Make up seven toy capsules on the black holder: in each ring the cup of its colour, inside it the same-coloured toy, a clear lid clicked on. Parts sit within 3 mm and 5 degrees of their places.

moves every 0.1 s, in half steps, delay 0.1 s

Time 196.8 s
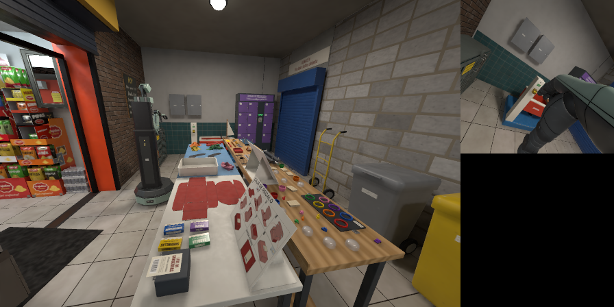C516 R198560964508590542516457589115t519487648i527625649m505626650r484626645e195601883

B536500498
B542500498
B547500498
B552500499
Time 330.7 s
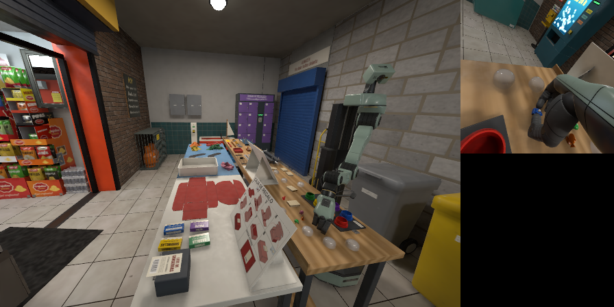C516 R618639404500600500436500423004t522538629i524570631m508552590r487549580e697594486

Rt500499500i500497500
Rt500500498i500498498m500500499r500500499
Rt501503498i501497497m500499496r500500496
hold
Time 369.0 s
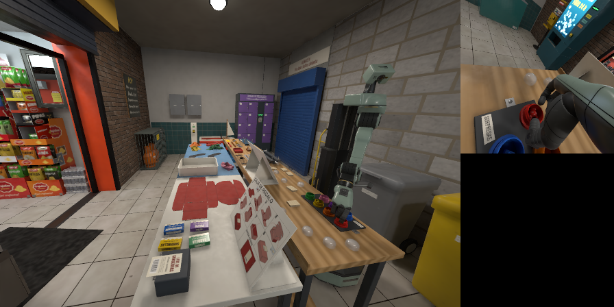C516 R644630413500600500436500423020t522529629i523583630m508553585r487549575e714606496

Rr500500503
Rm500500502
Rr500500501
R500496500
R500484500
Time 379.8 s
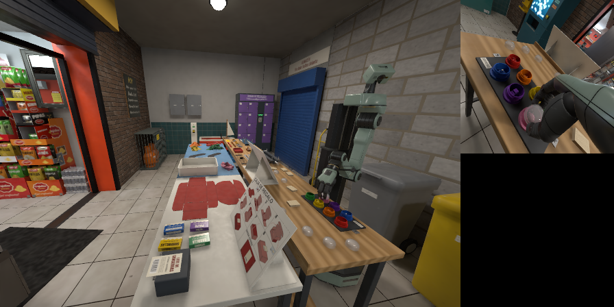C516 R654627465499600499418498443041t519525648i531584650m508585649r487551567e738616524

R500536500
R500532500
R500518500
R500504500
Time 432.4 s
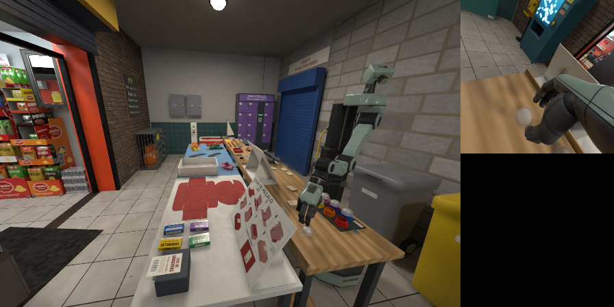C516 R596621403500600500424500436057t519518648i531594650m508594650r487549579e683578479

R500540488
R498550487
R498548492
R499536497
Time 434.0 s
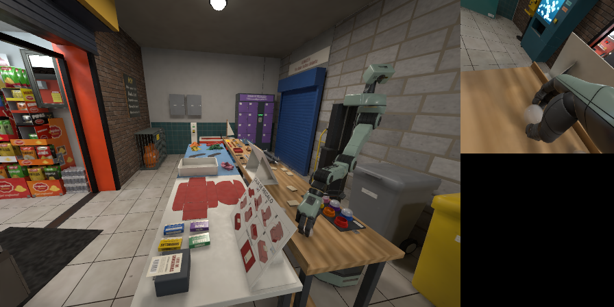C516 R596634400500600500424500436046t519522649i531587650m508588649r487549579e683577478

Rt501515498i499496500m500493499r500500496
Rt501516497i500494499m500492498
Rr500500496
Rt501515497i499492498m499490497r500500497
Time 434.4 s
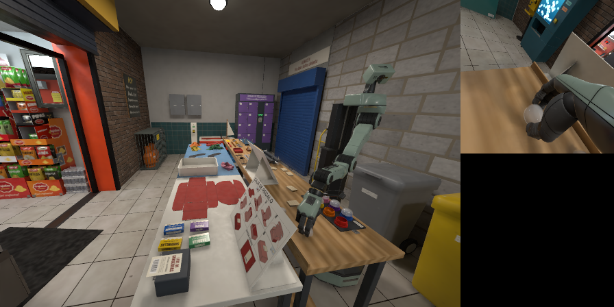C516 R596634400500600500424500436042t520526648i531587650m509587650r487549575e683577478

Rr500500497
Rr500501497
R500498500
R500486500t500515497m500492498r500501497
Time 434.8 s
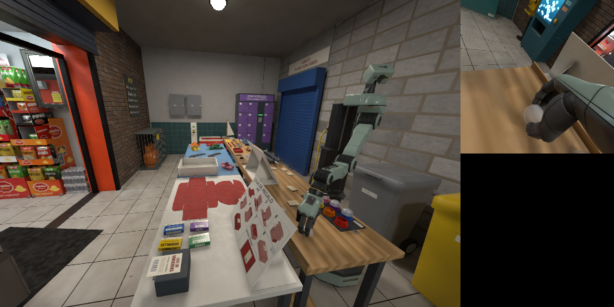C516 R596634400500600500424500436041t520525648i530586649m508586649r487549572e683577478

R500470500
R506448506r500501497
R516430512
R533440523
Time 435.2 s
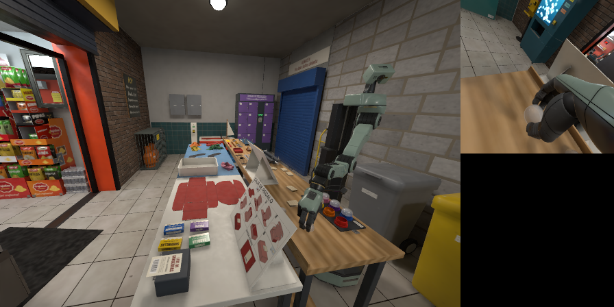C516 R597624401500600500423499436041t519526648i530586649m508586650r487550569e684579479

R549464532r500501499
R560482540
R569490548
R578498553
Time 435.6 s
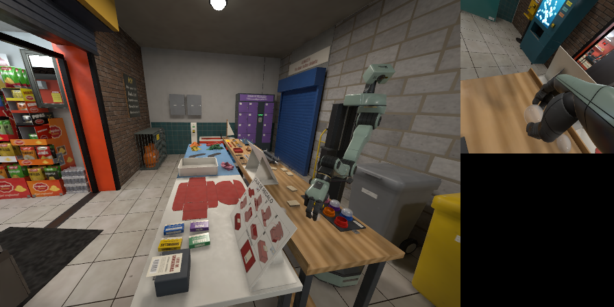C516 R610618410499600499423499436041t519526648i530586649m508586650r487551568e693590485

R583502556
R585500557
R585502557
R583504556
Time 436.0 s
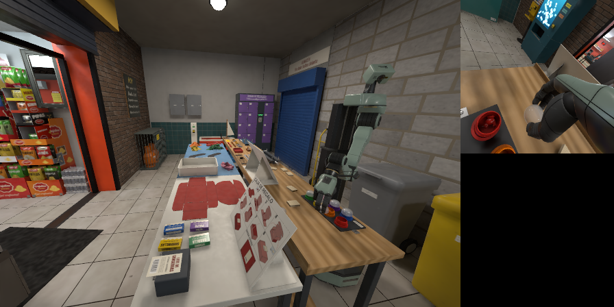C516 R628618423499600499423498436041t519526648i530586649m508586650r487551568e706603495

R575510551
R563518542
R540526527
R516528512
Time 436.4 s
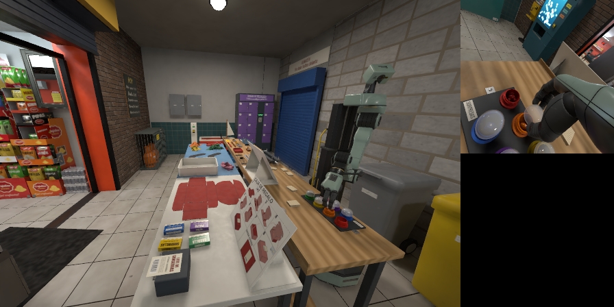C516 R641621433499600499423499436041t519525648i530586649m508586650r487551568e717609504

R503518502
hold
hold
hold
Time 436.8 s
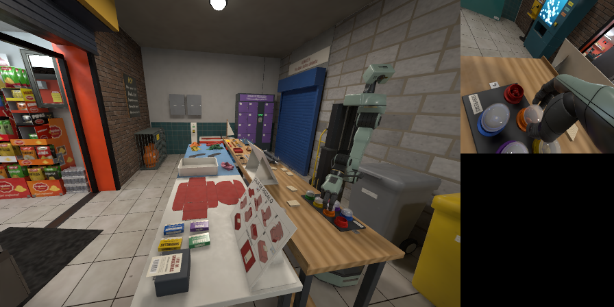C516 R641623433500600500423500436042t519525648i530586649m508586650r487551568e718610505

R501508498
R499514497
R501516498
R500512500
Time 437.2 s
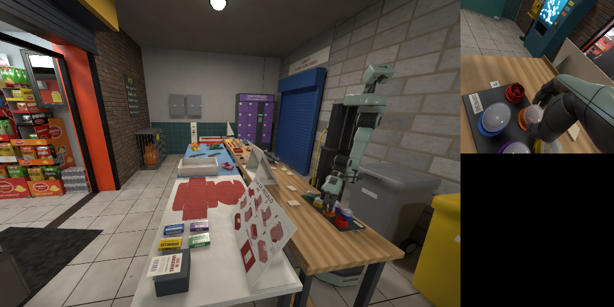C516 R641626433500600500424500436042t519524648i531586650m508586650r487551568e718610505

R500508500
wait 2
Rt501526494i499489498m500487496r500500501
Rt503537489i499483496m500481493
Rt503538488
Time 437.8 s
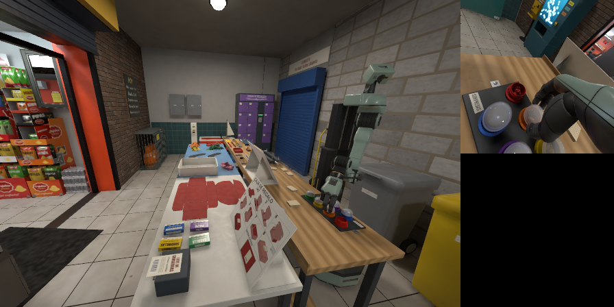C516 R641626433500600500424500436042t519525648i531586649m508586650r487551568e718610505

R500506500t503538488i498483496m499481493r500500499
R500514500
R500524500
R500530500
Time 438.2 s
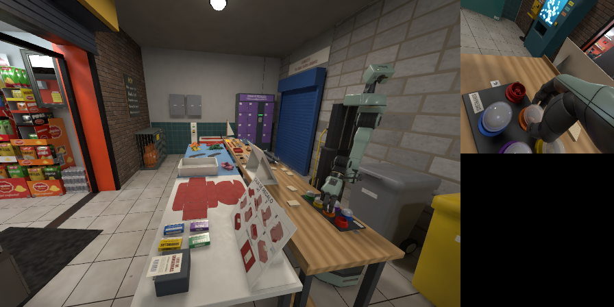C516 R641626433500600499424499436041t518525648i531585649m508585649r487551567e719610505

R500538500
hold
R499532502
R499518502
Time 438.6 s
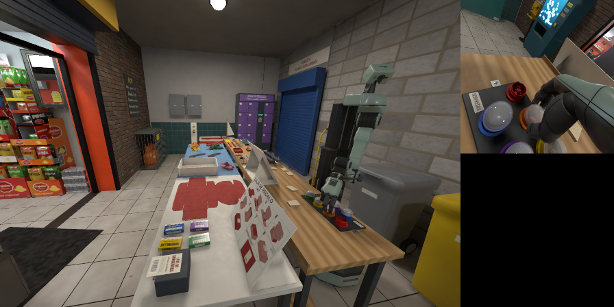C516 R641627432499600499424498436041t518524648i531584649m507585648r487551567e719610506

R500504500
R500492500
R499482502
R499482502
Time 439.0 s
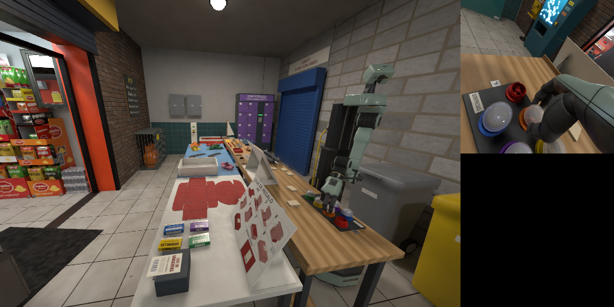C516 R641626433500600500424500436041t518525648i531585649m507585649r487551567e718610505

hold
hold
hold
R500508500
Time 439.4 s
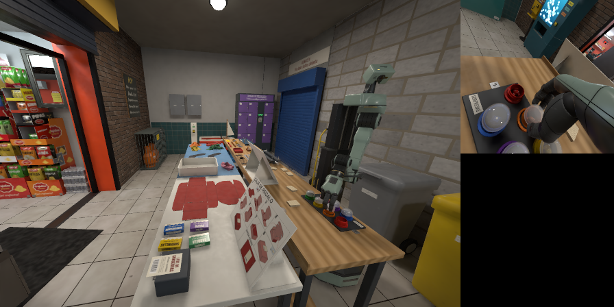C516 R641624433500600500424500436041t518525648i531585649m507585649r487551567e718610505

R502514501
R502516501
R500514500t504529493i498487497m500486496
Rt501510498i499496499m500495499
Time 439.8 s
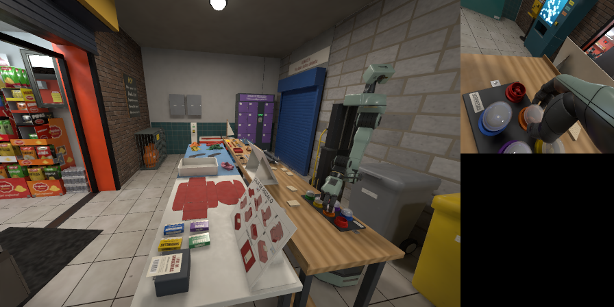C516 R641627433500600500424500436041t518525648i531585649m507585649r487551567e719610505

R500508500t500499500i500501500m500501500
hold
Ri500501500m500501500
Rt500501500i500501500m500501500
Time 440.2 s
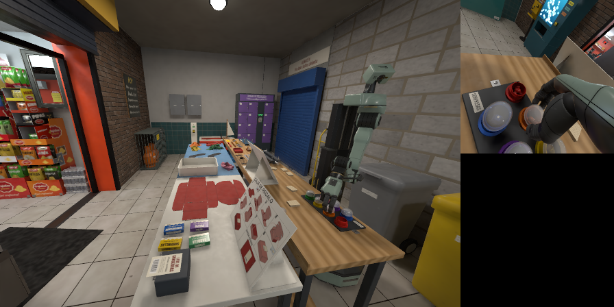C516 R641627433500600500424500436045t518522648i531586649m507587649r487551567e719610505

Rt500498500i500503500m500503500
R500502500t500497500i500505500m500505500
Rt500496500i500504500m500504500
Rt501498500i500501500m500501500r500499503
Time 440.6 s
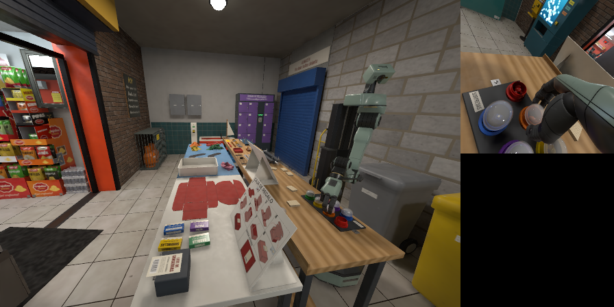C516 R641628433500600500424500436051t518520648i531590649m507591649r487551567e719610506

Rt501501500r500497507
Ri500500501r500497509
Rt501502500r500498508
Rr500500505
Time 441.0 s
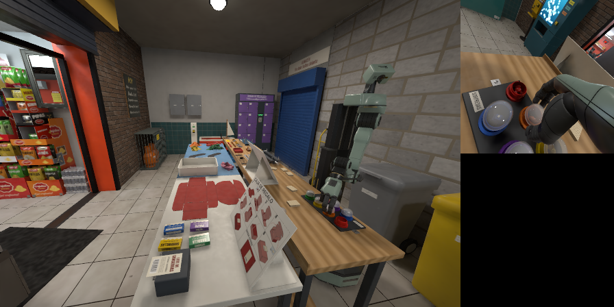C516 R641628433500600500424500436052t519520648i531591650m507591649r487548575e719610506

Rm501501501r500500503
R500498500t500499500i500502499m501503500
R500484500t500497500i500503499m501504500r500500501
R493470501m500503500
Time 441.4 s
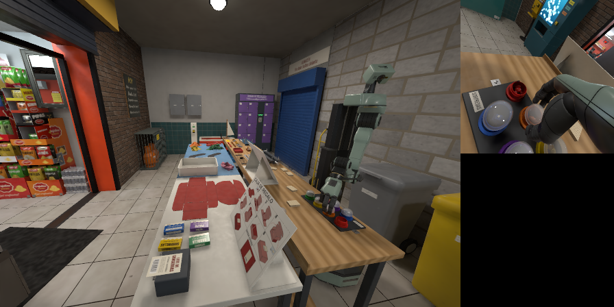C516 R641627433500600500424500436053t519520648i531592650m508592650r487548579e718610505

R466468504500496500500
R439474507500490500500
R417486509500486500500
R405496511500486500500
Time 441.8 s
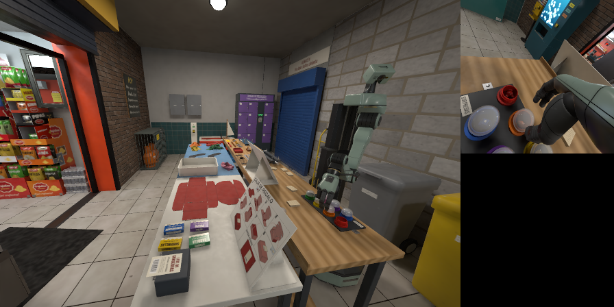C516 R632621433500600500427500432057t519518648i531594649m508595650r487548579e708606502

R401498513500486500500
R399498512499484502500
R400500510499484502500
R402500511499486502500
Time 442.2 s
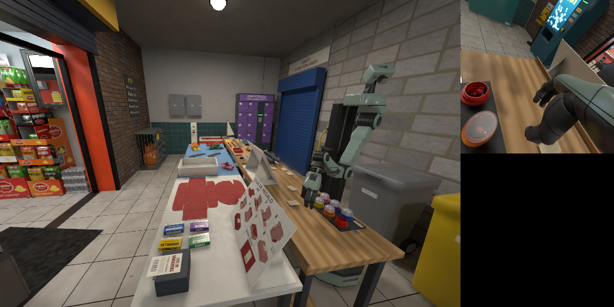C516 R610621435501600500436501423057t519518648i531594649m508595650r487548579e692596500

R404498512499486502500
R408498513499486502500
R416500510499488502500
R424500508499490502500
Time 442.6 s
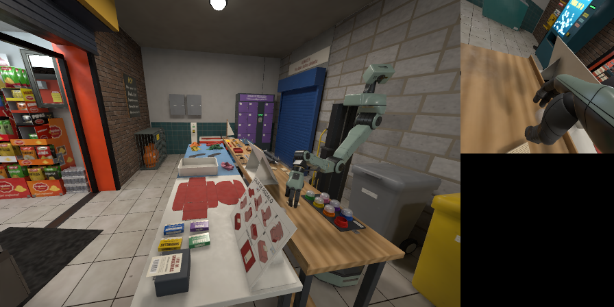C516 R589621438501600501445501417057t519518648i531594649m508595650r487548579e675582499

R440500505498492503500
R459498504498494503500
R478500502499496502500
R491500500
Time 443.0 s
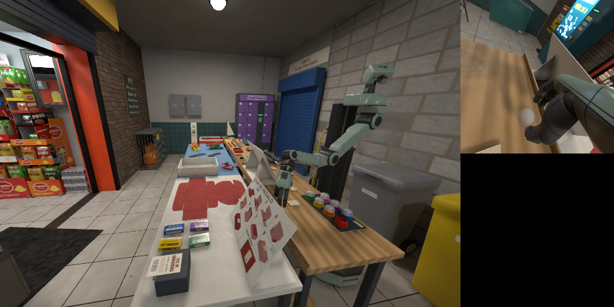C516 R577621439501600500450500414057t519518648i531594649m508595650r487548579e667572498

R498500499
hold
hold
hold
